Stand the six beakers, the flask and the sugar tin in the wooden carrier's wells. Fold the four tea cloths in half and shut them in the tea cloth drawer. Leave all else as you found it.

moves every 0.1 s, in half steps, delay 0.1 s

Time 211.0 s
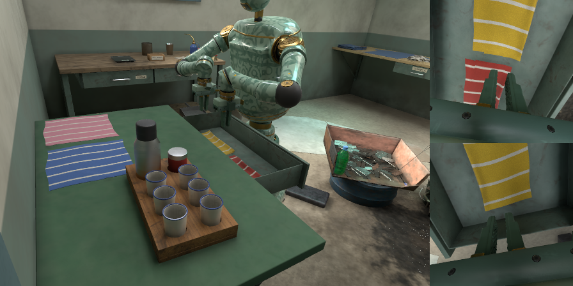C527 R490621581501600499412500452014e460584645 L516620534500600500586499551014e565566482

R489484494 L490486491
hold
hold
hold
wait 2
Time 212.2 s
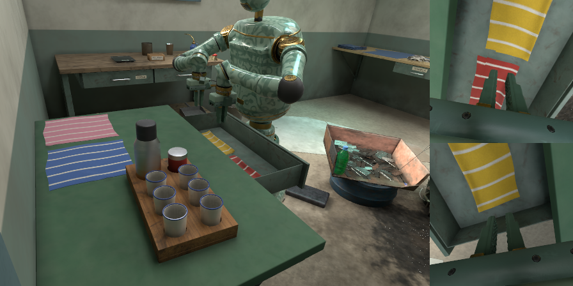C527 R484615577500600497408498460017e456577643 L511615529497600501581501559014e566561480

R459474476489536503500 L464476469503466511500
R459476476489536503506 L463476467503466511514
R458476475490534505500 L463476467503464511500
R458476475491534503506 L463476467503464511506
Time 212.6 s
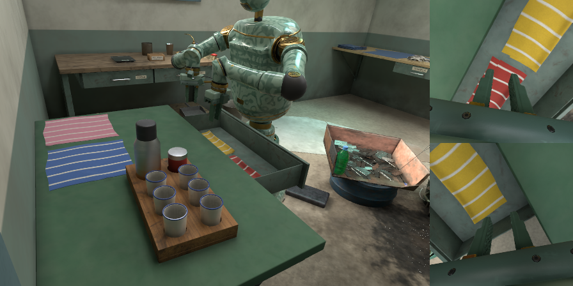C527 R475609572496599490401494485028e455575643 L503609522490599502564506576028e567558479

R459476476489536503500 L465476467503464511500
R459476478489536503506e497492497 L465476467503464511506
R459476478490534505500e498492493 L465476467503466511500
R459476478490534505506e497490491 L465476467503466509506
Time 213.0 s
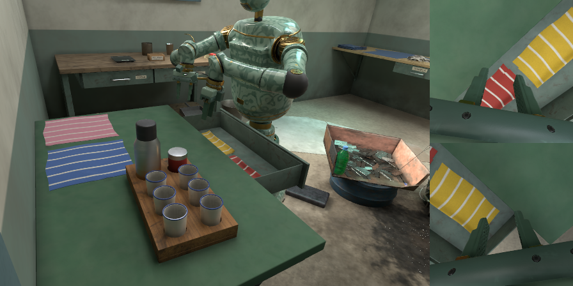C527 R466604567491598484401492511040e453571642 L496605515482598500541508591040e568556478

R459474478489536503500e497486491 L463476467503464509500
R457476477489536503505 L462476468503464511505
R457476477489536503500 L465476467503466511500
R459476478490534505506 L467476466503466511506
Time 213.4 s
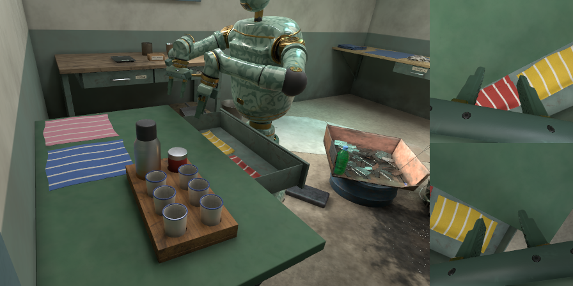C527 R457599562484597480407492536051e453569640 L488600507475597497516508598051e566554478

R459474478490534505500 L465476465503464511500
R459474478489534503506 L465476467501464511506
R459474478489536503500 L465476467501466511500
R458476480489536503506 L465474465503466511506
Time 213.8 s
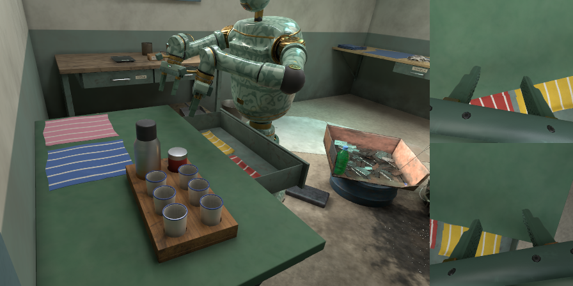C527 R449595558477595478418493556064e452565637 L482596501470595492494506600063e564552479

R458476480490534505500e502490480 L465474465503464511500
R460476480491534503505 L465476467503466511505
R462478481491532503500 L468478470503468509500
R466480482491528503500 L473480472501472509500
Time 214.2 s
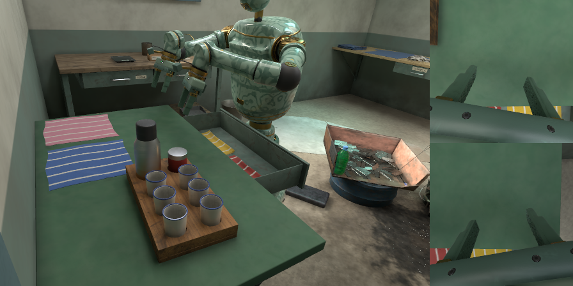C527 R439590552468592478437497578074e453562633 L473590493465592485466503594074e560551479

R478486489493520502500 L481486481500480506500
R487490494495512503500 L489490488501488504500
R494494498497506501500 L496494494
hold
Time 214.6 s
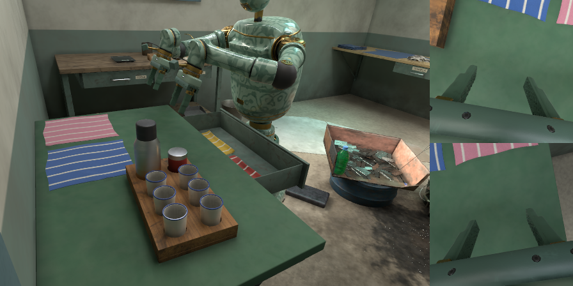C527 R434587550464591479449500586074e453559630 L469587488463591480452500588074e557550480

hold
hold
R500504500 L500504500
R500518500e491508501 L500518500e497518497
R500536500e482518503 L500536500e494538494
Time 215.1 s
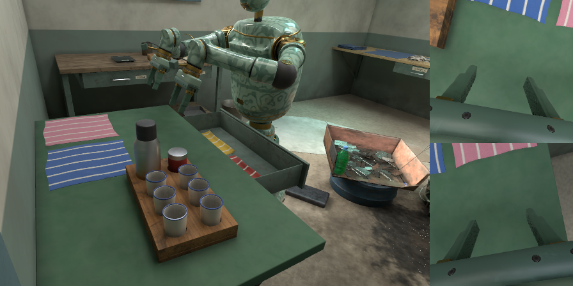C527 R434586550463590479451501587074e453559630 L469587488463591480451499587074e557550480

R498552499e477528505 L500552500501500498500e493552489
R498554499501500498500e478530503 L498556499e495554490
R502550501e478528503 L502550501e495550490
R502542501e478526501 L502542501e496546488
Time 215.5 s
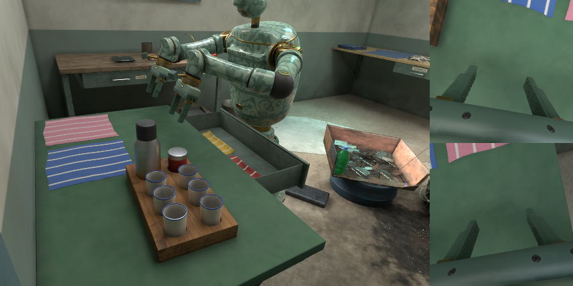C527 R433597549464591479451501587074e449565631 L468597488464591480451499587074e556559478

R502536501e477524501 L502536501e496544488
R502538501e476520503 L501536503e496544488
R502530501499500502500e476510503 L502532501e496540488
R503516503e478498501 L502516501499500502500e496530488
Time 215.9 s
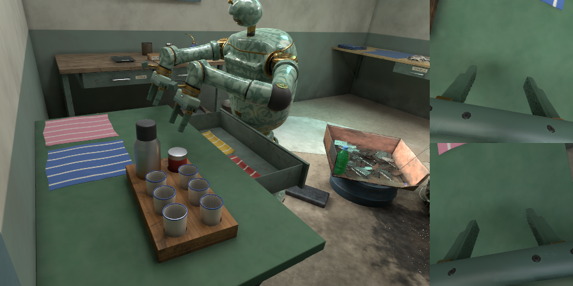C527 R433605549464591479451501587074e445570631 L468605488464591480451499587074e556569476

R503500503e487488502
Re496488501 L503496503
R502496501 L504496501
hold
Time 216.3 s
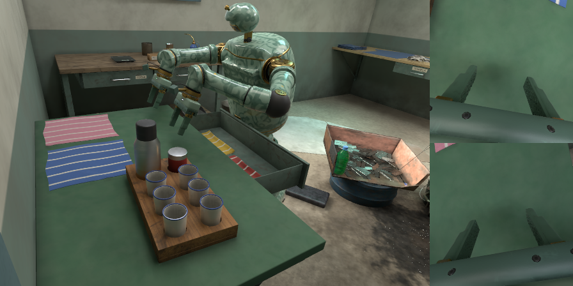C527 R434607549463590478451501587074e441568632 L468608488463591480451499587074e555573474

hold
R491502495499500502500 L491502497499500502500
R482502490498500506500 L480500489497500503500
R463504479496500507500 L461502479496500507500
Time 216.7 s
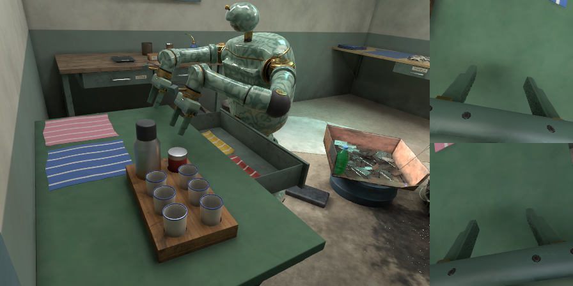C527 R433608549463590479451500587074e442569631 L468608488463591480451499587074e555573475

R443504469494500511500 L443504469494498513500
R427506459493500515500 L427506459491498516500
R418506454490500518500 L418506454490500518500
R413506452489500520500 L413506450490500518500
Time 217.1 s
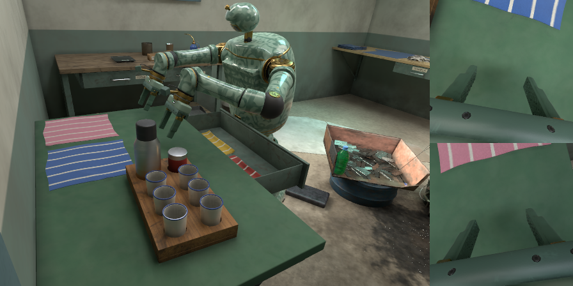C527 R424608544458587476451500587074e443572628 L459609483458588477451499587074e549576477

R411506450489500520500 L413506450489500520500
R413508450490500518500 L413506450489500520500
R416508453490500518500 L415506451489500520500
R421510457490500518500 L422508455490500518500
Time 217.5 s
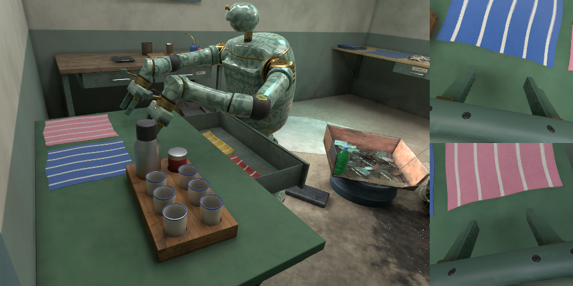C527 R404611532447579470451500587074e447574619 L439611471447579470451499587074e540579482

R431514460491498516500 L432512463491500514500
R449522468 L449520470492498510500
R463526479496500507500 L463526479
R475526486 L475528486497500503500
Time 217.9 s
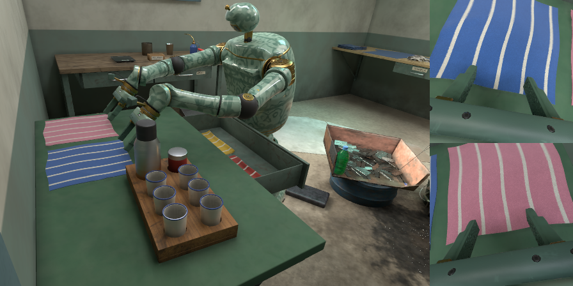C527 R390614524440573466450500587074e454574608 L425614462440572466450500587074e530581488

R482526490 L482526490
R490520492 L489520494
R497512497e550486451 L494512498
R499504502e534488467
